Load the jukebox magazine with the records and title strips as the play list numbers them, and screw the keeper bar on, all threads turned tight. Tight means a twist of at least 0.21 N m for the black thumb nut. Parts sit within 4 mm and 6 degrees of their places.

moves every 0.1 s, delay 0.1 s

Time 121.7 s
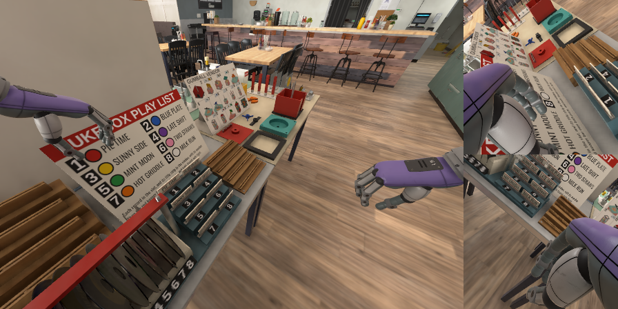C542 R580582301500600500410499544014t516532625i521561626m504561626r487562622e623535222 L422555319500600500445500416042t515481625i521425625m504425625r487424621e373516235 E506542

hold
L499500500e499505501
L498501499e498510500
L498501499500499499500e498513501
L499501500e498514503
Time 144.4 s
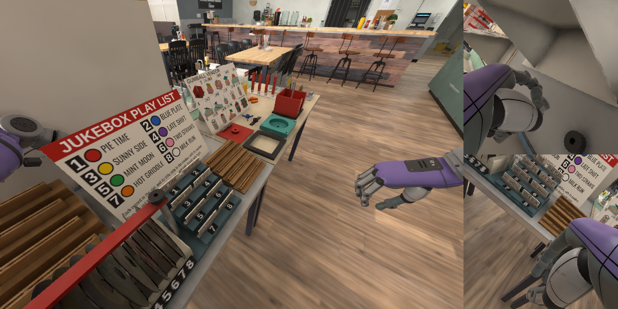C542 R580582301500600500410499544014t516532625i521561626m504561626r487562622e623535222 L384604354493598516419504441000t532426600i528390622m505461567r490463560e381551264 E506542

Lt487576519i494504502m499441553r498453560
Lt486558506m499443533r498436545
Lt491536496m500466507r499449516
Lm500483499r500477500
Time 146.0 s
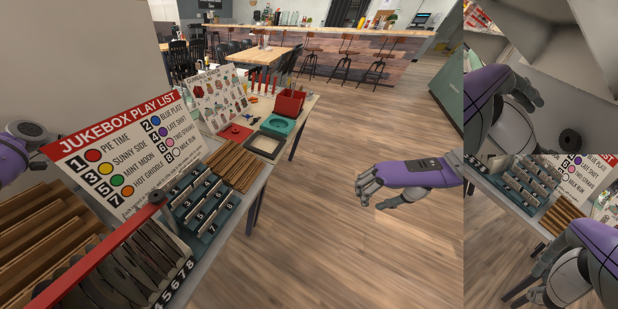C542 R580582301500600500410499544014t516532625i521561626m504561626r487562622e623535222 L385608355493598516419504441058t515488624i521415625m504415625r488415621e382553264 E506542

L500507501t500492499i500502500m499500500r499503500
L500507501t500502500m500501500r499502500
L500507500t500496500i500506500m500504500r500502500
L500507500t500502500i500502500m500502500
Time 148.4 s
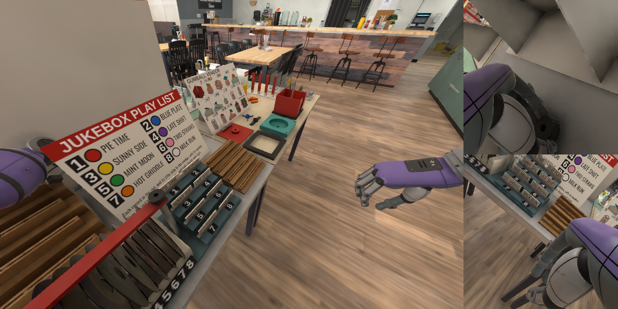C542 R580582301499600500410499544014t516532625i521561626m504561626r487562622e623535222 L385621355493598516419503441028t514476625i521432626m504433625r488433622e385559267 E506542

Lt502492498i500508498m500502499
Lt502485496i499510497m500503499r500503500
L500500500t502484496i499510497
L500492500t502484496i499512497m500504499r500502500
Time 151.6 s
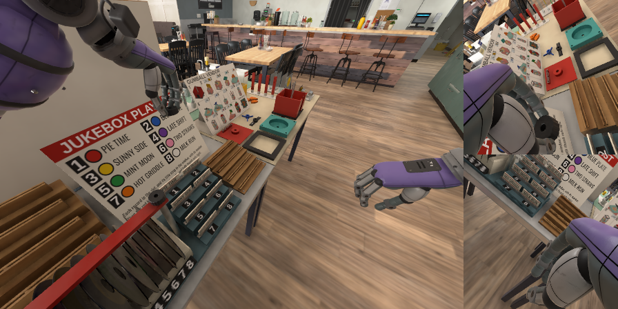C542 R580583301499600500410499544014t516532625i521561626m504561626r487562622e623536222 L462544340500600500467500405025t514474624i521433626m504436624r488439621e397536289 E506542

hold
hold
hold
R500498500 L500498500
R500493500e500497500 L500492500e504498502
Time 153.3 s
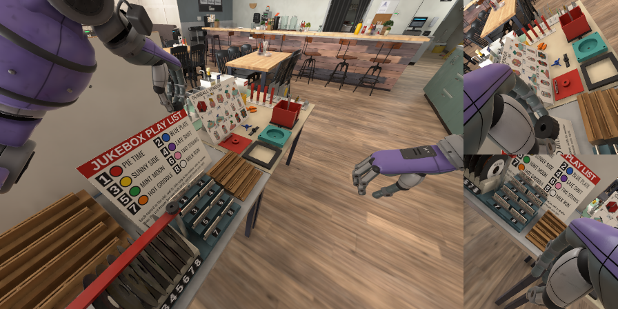C542 R581580308499600501410499544014t516532625i521561626m504561626r487562622e622543229 L463543346500600501468501405025t514474624i521433626m504436624r488439621e404541295 E506542

R499483500e496490501 L500482501e504482495
R500491500e495494501 L500491501e503488493
R500497500499500500500e495499501 L500499501499500501500e503496495
R500501500e497503501 Le503501498
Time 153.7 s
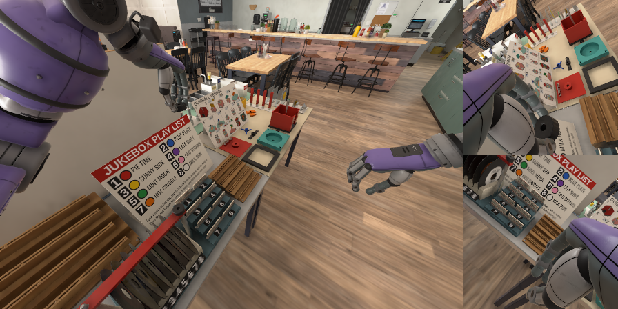C542 R582584312499600501410499544014t516532625i521561626m504561626r487562622e621551234 L464546351500600501468501405025t514474624i521433626m504436624r488439621e406545297 E506542

L501503500t501485497
hold
hold
hold
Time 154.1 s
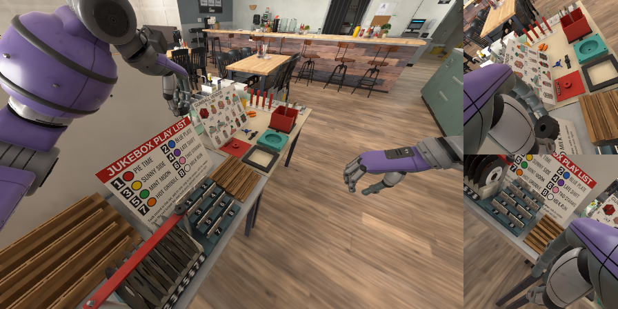C542 R582586313499600500410499544014t516532625i521561626m504561626r487562622e621552235 L464548352499600500468500405025t514474624i521433626m504436624r488439621e407547298 E506542

B500499504
R500500500 B499497511
L500499500 B499495520
B499493530
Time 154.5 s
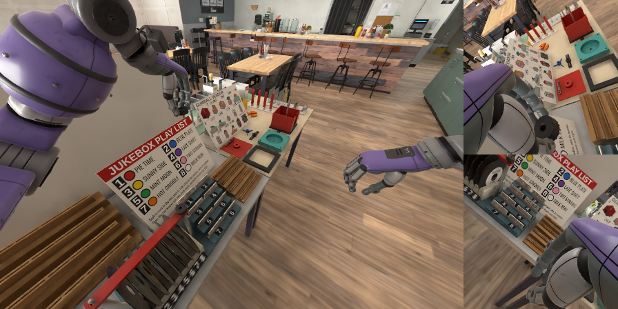C542 R582586313499600500410499544014t516532625i521561626m504561626r487562622e621552236 L464548351500600500468500405025t514474624i521433626m504436624r488439621e406547297 E506542

B498491538
B498489546
B498487554
B497485561
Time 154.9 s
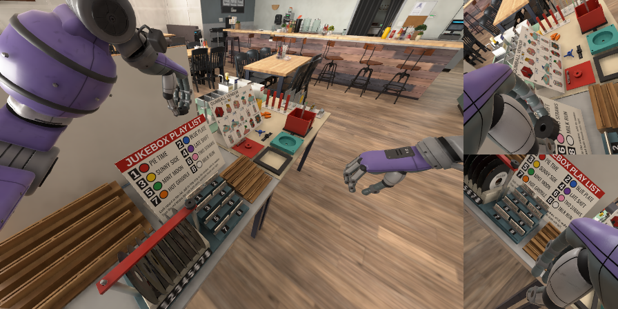C542 R582586313499600500410499544014t516532625i521561626m504561626r487562622e621552237 L464548352500600500468500405025t514474624i521433626m504436624r488439621e406547296 E506542

B497483567
B497483572
B497482576
Lt503485496 B497481580
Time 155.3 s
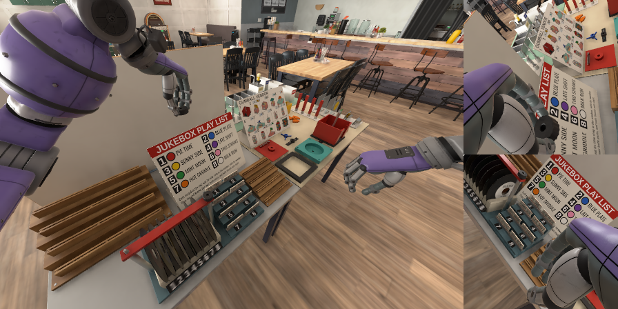C542 R582586313499600500410499544014t516532625i521561626m504561626r487562622e621552238 L464548352500600500468500405025t514474624i521433626m504436624r488439621e405547295 E506542

B498480582
B497480584
B497480583
B497480582
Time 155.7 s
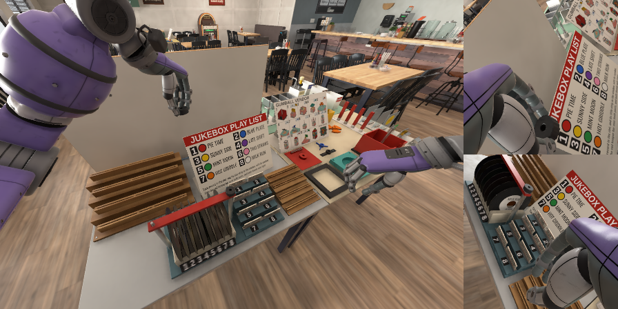C542 R582586313499600500410499544014t516532625i521561626m504561626r487562622e621552238 L464548352500600500468500405025t515474624i521433626m504436624r488439621e405547295 E506542

B497480580
B497482575
B497483573
B498484567
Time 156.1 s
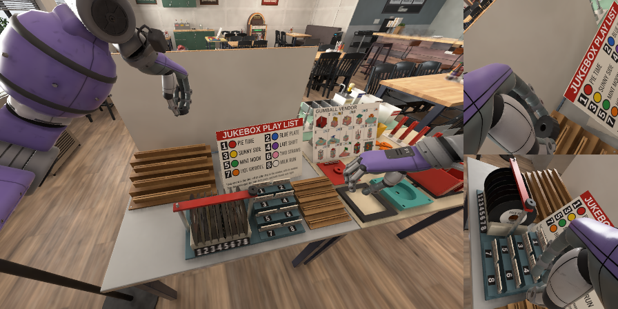C542 R582586313499600500410499544014t516532625i521561626m504561626r487562622e621552238 L464548352500600500468500405025t515474624i521433626m504436624r488439621e405547295 E506542

B498485560
B498487555
B498489547
B498491538
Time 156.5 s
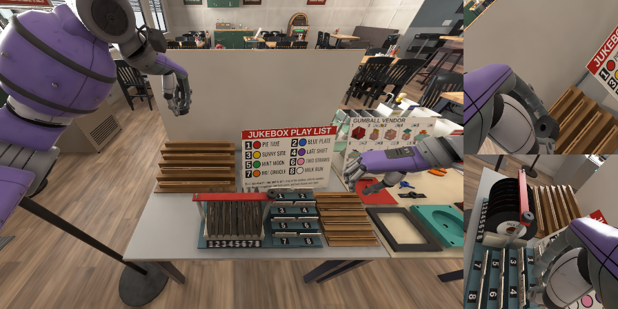C542 R582586313499600500410499544014t516532625i521561626m504561626r487562622e620552235 L464548352500600500468500405025t515474624i521433626m504436624r488439621e406547298 E506542

B498493531
B499495521
B500497511
hold
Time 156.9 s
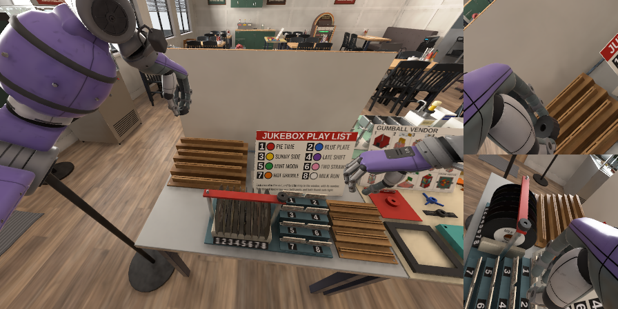C542 R582586313499600500410499544014t516532625i521561626m504561626r487562622e621552235 L464548352500600500468500405025t515474624i521433626m504436624r488439621e406547298 E506542

hold
hold
hold
hold
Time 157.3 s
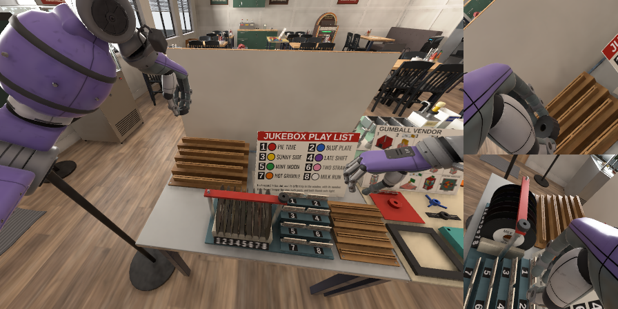C542 R582586313499600500410499544014t516532625i521561626m504561626r487562622e621552235 L464548352499600500468500405025t515474624i521433626m504436624r488439621e407547298 E506542

hold
R494500501500491500500t499496500i500504500m500504500r500504500 L503510494500499501500
R487501502500480500500t499490500i500510500m500510500r500510500 L507520488501498502500
R481502504500470500500t500486500i500514500m500514500r500510500 L509529484502497503500
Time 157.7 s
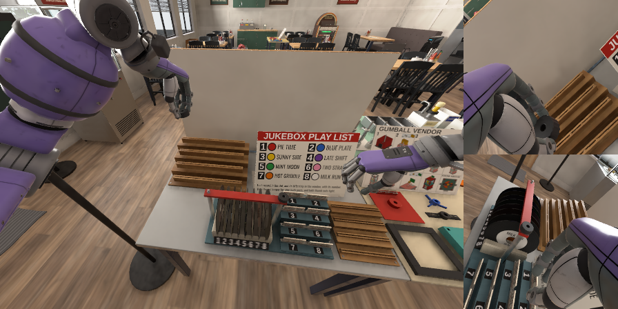C542 R580586313499600500407499536018t515530625i521563625m504564626r487564622e620554237 L465551350498600500469500405025t515474624i521433626m504436624r488439621e406548298 E506542

R476502505500462499500r500511500 L511534481502497504500
R473501505500458499500 L512537479501496504500
R472502505500456499500e478500548 L513538477501496504500
R472502505500457500500r500501500e481486543 L513537478502496503500
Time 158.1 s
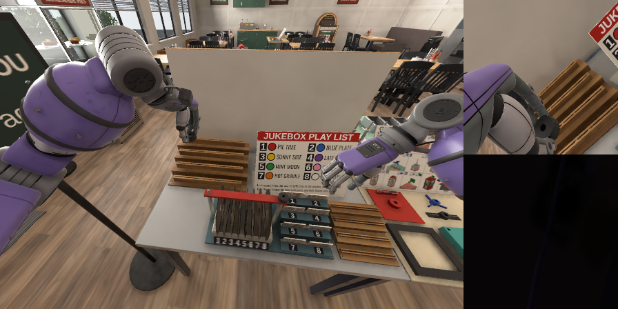C542 R568587315500600500404500472043t515518625i521576626m504576626r487577622e610561259 L470567340492600503474501403025t515474624i521433626m504436624r488439621e406557294 E506542

R473503504500457500500e481479541 L513537478502497504500
R473503504500457500500e479477539 L513537478501497504500
R473505505500457499500e477476538 L512539478501496504500
R472505505500456500500e474474537 L511538480502496503500t501486496i500513496
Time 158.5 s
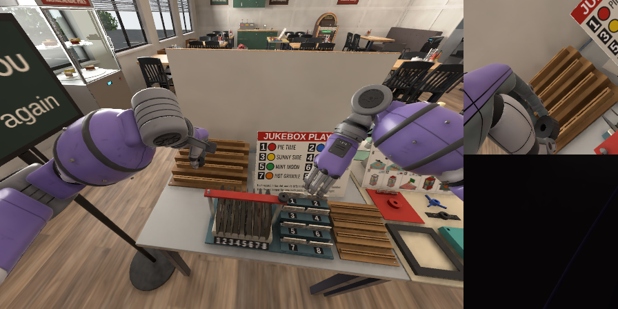C542 R557588317500600500439500421044t515517625i521576626m504576626r487577622e601552276 L475584331486599505480502402025t515474624i521433626m504436624r488439621e408565292 E506542

R473506504500456500500e471473534 L509537483501498503500
R473506504500457500500e469472531 L505532490500499502500
R473506505500457500500e466470528 L502526497
R476508504500460500500e467471523 L500514500
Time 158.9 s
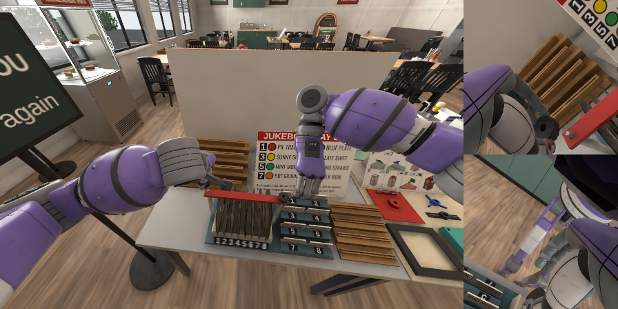C542 R545591319500600499499499400044t515517625i521576626m504576626r487577622e588540289 L478597326483598506482503402025t514475624i522434625m504436624r488439621e410572289 E506542

R479510504501463500500e469471519 L500504500
R487517502500478500500e479483511
R494520500e489498505
R498514500
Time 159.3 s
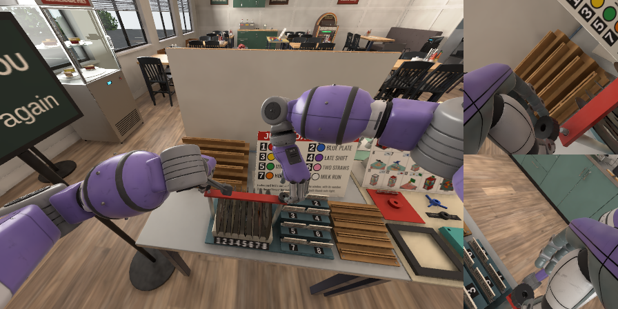C542 R539596320500600500534500406044t515517625i521576626m504576626r487577622e579532295 L478598326483598506482503402025t514475624i522434625m504436624r488439621e410573289 E506542

hold
Lt503485497
hold
L500500500501500500500
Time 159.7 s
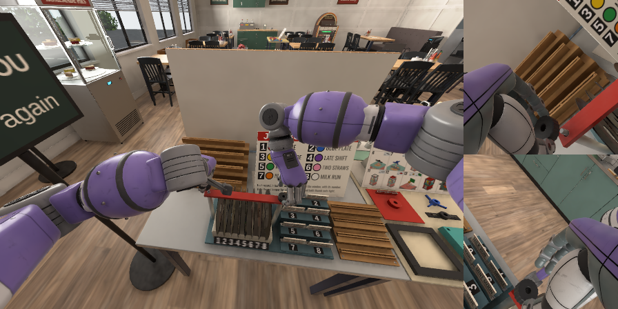C542 R539599320500600500533500406044t515517625i521576626m504576626r487577622e578533295 L478599327483598506482503402025t514475624i522434625m504436624r488439621e409572289 E506542

hold
R500503500 L501503501501500499500
R499510500 L504507502501500498500
R499514500 L504510501
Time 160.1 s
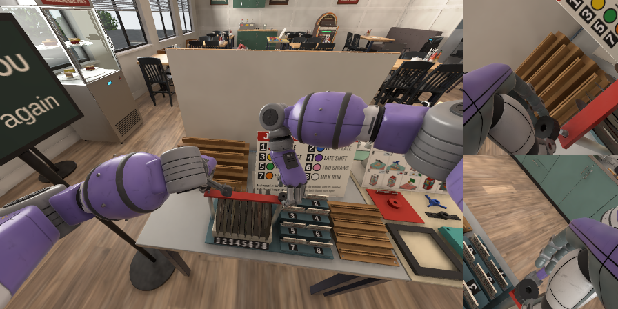C542 R539601320500600500533500406044t515517625i521576626m504576626r487577622e578535295 L479600327485599508482505402025t514475624i522434625m504436624r488439621e409573288 E506542

R500514501 L503510500501500499500
R500511501 L501509500
R500510500 L500507500
R500507499 L500505501
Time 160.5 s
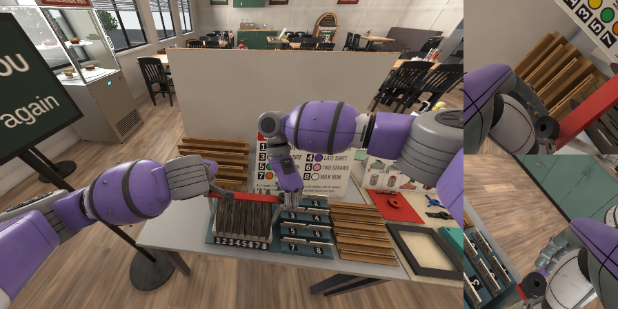C542 R539605320500600500533500406044t515517625i521576626m504576626r487577622e577537295 L479603327486599508482506402025t514475624i522434625m504436624r488439621e409575287 E506542

L500504500
L500503500
L500503500
L500503500
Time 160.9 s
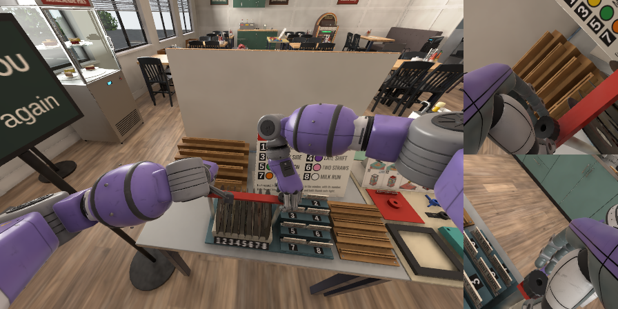C542 R539607320500600500533500406044t515517625i521576626m504576626r487577622e577538295 L479605327486599508482506402025t514475624i522434625m504436624r488439621e409575286 E506542

Lt504484496
L500500500
hold
hold
